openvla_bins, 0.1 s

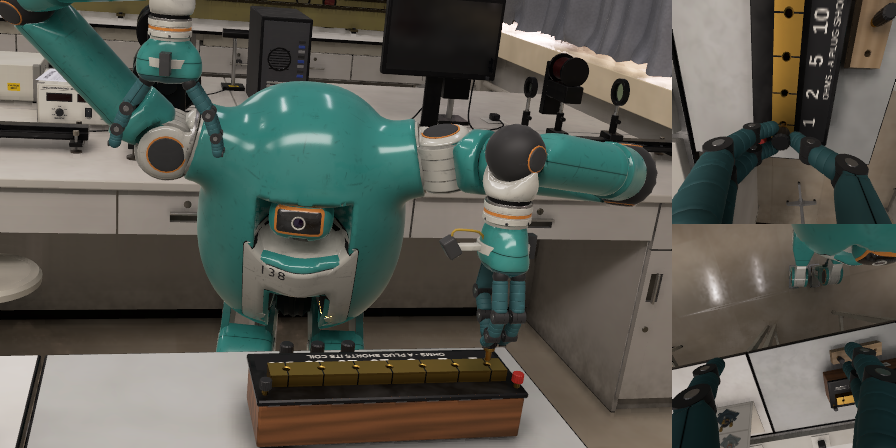R -243 -119 1236, -9 94 32, 100 7 6, 126, tips 0 -75 146, 12 74 147, -12 74 147. L 200 139 1106, -8 96 28, -21 -29 93, 9, tips 0 13 144, 12 -14 146, -12 -12 145. Base. Camera 603, 9 -94 -32

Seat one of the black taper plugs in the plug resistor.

128 128 128 128 128 128 255 128 128 128 128 128 128 128 128 128 128 129 128 128 128 128 0 128 128 128 128 128 128 128 128 128 128 128 128
